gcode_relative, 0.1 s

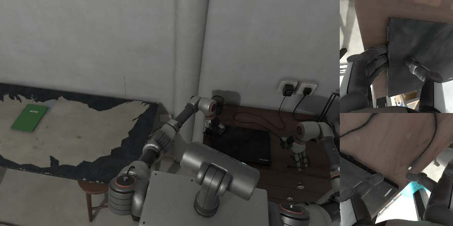R 569 -430 70, 8 1 -100, -78 -62 -7, 43, tips 0 -35 133, 23 102 130, 0 25 130, -23 103 129. L 662 -44 28, 0 -28 -96, 0 -96 28, 39, tips 0 29 144, 23 -28 146, 0 -28 146, -23 -28 146. Base. Camera -229 52 1225, 63 12 -76, 19 -98 0

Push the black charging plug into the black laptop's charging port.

T1 G91 G1 X-3.9 Y-4.1 Z-3.2 A-1.1 B0.6 C-3.6 S33.8
T1 M100 (thumb) 0.0 1.6 -0.1
T2 G91 G1 X0.0 Y0.0 Z0.0 A0.0 B0.0 C0.0 S41.4
T2 M100 (thumb) 0.0 1.1 0.1
